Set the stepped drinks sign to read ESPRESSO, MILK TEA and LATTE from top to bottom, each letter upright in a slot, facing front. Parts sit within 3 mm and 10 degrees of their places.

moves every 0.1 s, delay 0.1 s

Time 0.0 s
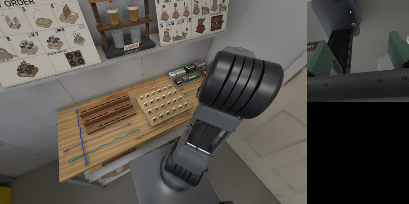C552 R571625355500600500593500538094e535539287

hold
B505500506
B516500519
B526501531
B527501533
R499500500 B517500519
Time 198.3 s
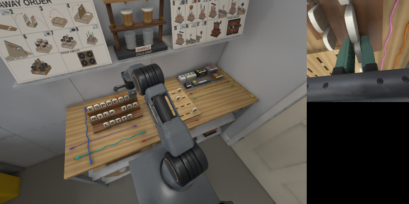C552 R462674396499600503461497592019e495576333

hold
hold
hold
hold
R500496500504500502500
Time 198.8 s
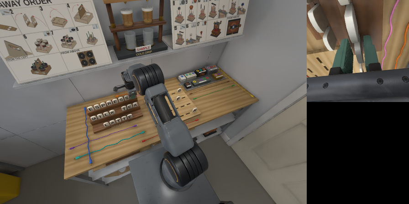C552 R462674396499600503461496592021e495576333

R500491500508500504500
R501483499510500504500
R503476498509500503500
R509472493
R516472486
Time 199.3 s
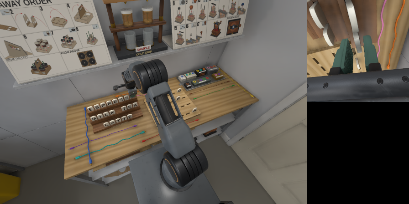C552 R462667396493598516462482591021e498567327

R524475478496500499500
R530479472493500497500
R531485472491500496500
R529489474490500496500
R521493481491500496500
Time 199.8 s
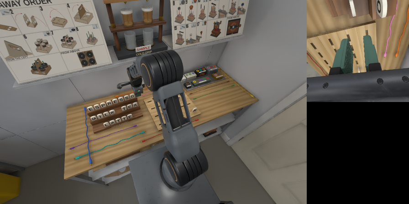C552 R477654382497600507461492592021e508553316

R513497489494500497500
R505500495
hold
hold
R500500500
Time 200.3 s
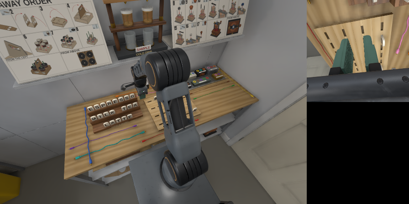C552 R482652378500600500461500592021e509552315

R500500500499500500539
hold
R500500500500500500500
hold
hold
hold
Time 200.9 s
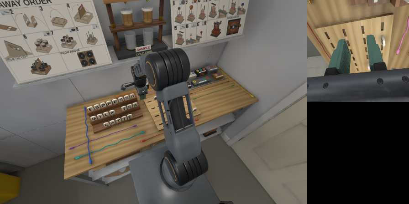C552 R482652378500600500461500592035e509552315

hold
hold
hold
hold
hold
